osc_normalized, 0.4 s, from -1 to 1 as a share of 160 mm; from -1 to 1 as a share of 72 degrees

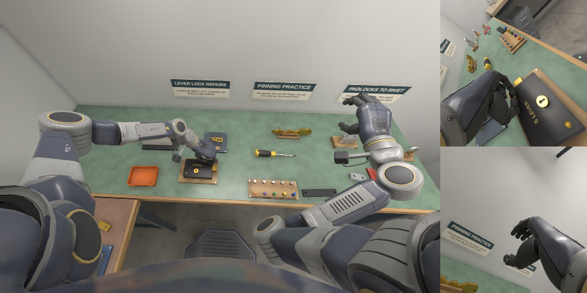R 478 -358 355, 77 -4 -64, 64 -3 77, 50, tips 15 14 124, 21 79 126, 4 79 125, -12 80 122, -28 82 109. L 452 81 36, 0 0 -100, 11 99 0, 0, tips 17 -36 106, 20 -55 108, 7 -45 65, -10 -42 58, -22 -42 52. Base. Head 3 58. Camera 101 4 739, 53 3 -85, 5 -100 0

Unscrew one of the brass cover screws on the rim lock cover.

[0.002, -0.002, -0.001, 0.000, 0.000, 0.000, -0.05, 0.000, 0.000, 0.000, 0.000, 0.000, 0.000, 0.000, 0.000, 0.000, 0.000, 0.000, 0.000, 0.000, 0.000, 0.000, -0.001, 0.000, 0.001, 0.003, 0.001, 0.347, 1.00, 0.000, -0.006, -0.005, 0.000, 0.000, 0.000, 0.000, -0.002, -0.007, 0.000, -0.004, -0.008, 0.000, 0.000, 0.000, 0.000, 0.000, 0.000, 0.000, 0.000]
